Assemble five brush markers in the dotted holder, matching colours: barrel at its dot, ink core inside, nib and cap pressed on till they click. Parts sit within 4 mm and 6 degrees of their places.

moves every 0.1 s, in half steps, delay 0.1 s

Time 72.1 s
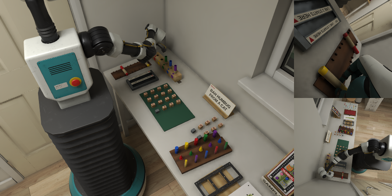C547 R477768585485595527413501451005t515531624i516557625m507544565r491541557l479539554e483697514

hold
hold
hold
hold
R500478498
R502460500500504500500
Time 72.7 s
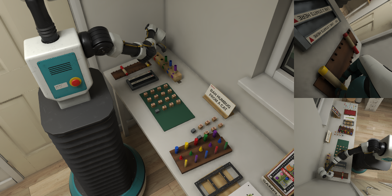C547 R477767585485595527413500451004t515531624i516557625m507544565r491541557l479539554e484697513

R518446511506512499500
R535444520511524496500
R544454524515534495500
R541470522519540494500
R537480521519544494500
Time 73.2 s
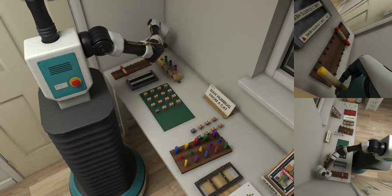C547 R486756590496592539404508472004t515531624i516557625m507544565r491541557l479539554e497690505

R533482520519542494500
R532484518519540494500
R534484516519540492500
R535484511519540492500
R535484509519538494500
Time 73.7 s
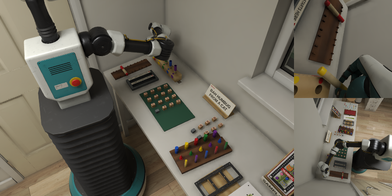C547 R496753595518585550402515510004t515531624i516557625m507544565r491541557l479539554e508679496

R532486506517534494500
R527488503515532495500
R521488502513526495500
R516490499511522496500
R516490497509520496500
